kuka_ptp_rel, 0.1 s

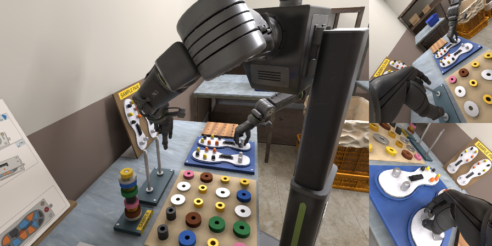R joints -15 48 -54 124 -7 -42 32, 223 -105 42, 1 0 -100, 74 67 1, 11, tips 12 25 104, 21 50 106, 6 48 105, -9 36 47, -18 35 43. L joints 73 113 -106 133 108 -36 -59, 264 341 238, 0 0 -100, -54 84 0, 38, tips 13 -5 104, 12 -73 105, 5 -36 63, -9 -33 55, -18 -33 50. Torso joints 876. Base. Camera -195 779 572, 61 -69 -40, -76 -65 -3

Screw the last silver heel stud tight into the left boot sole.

R: PTP_REL {A1 -1.71, A2 -1.51, A3 1.14, A4 0.04, A5 -2.88, A6 -1.52, A7 2.93}
R: GRIP(0.0)
L: GRIP(37.5)
